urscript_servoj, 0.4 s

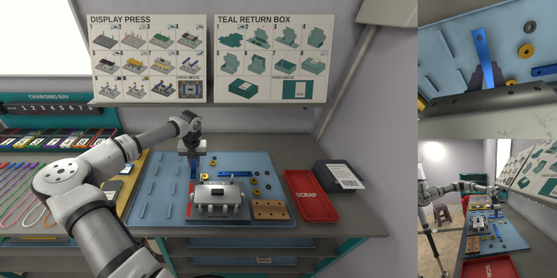R joints -57 97 94 100 86 82 -42, 766 65 29, 5 0 -100, 0 -100 0, 21. Torso joints 640. Base. Head 0 38. Camera 257 0 564, 79 0 -62, 0 -100 0
servoj([-0.9952, 1.6906, 1.6424, 1.7409, 1.4987, 1.4378, -0.7405])
rq_move(206)
set_torso([0.640])
set_base([0.000, 0.000, 0.0000])
set_head([0.0007, 0.6646])

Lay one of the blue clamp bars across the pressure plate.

servoj([-1.0943, 1.7866, 1.5235, 1.8843, 1.3869, 1.5093, -0.7945])
rq_move(228)
